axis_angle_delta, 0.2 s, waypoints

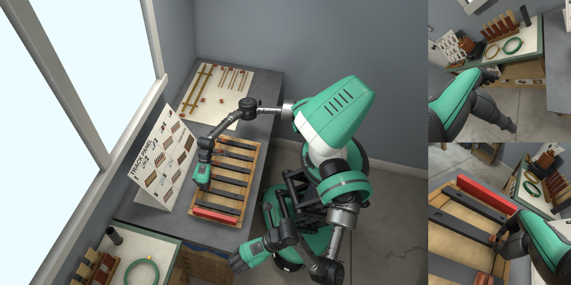R 606 9 850, -12 10 -99, 45 89 4, 2, tips 15 35 124, 16 59 125, 7 45 64, -10 43 57, -22 41 52. L 514 386 1027, 1 -1 -100, -99 -17 -1, 96, tips 15 12 123, 21 -106 124, 4 -106 125, -13 -107 122, -28 -104 102. Base. Camera 662 647 2046, -8 -60 -80, -99 14 0

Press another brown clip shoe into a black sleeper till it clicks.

right position: 0.1 -0.1 -0.6; rotation: -0.75 0.66 -0.01 0.2; gripper: 0.0; thumb: 0.1 0.6 -0.1; index: 0.1 -0.5 -0.1; middle: 0.0 0.0 -0.2; ring: 0.0 0.0 -0.2; little: 0.0 0.0 -0.1
left position: 0.1 0.0 -0.1; rotation: -0.26 0.96 -0.02 0.1
base: 0.0 0.0 0.0
